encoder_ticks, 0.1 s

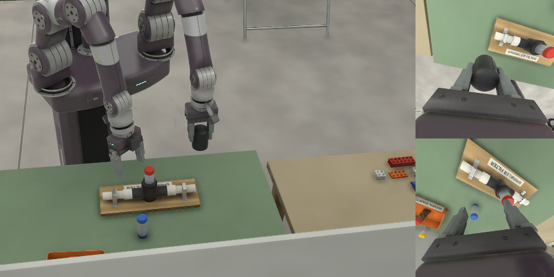R joints -13 16 35 114 2 6 -3, 382 -111 179, 16 4 -99, -24 97 0, 80. L joints -10 16 36 100 -2 29 169, 404 134 203, 0 2 -100, -38 -92 -1, 50. Torso joints 820. Base. Camera 1490 -720 1353, -59 48 -64, 59 80 6
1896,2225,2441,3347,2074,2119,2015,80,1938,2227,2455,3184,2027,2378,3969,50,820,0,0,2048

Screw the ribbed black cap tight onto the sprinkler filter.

1996,2214,2434,3366,2043,2144,2047,85,1845,2241,2447,3168,2050,2388,3950,41,820,0,0,2048
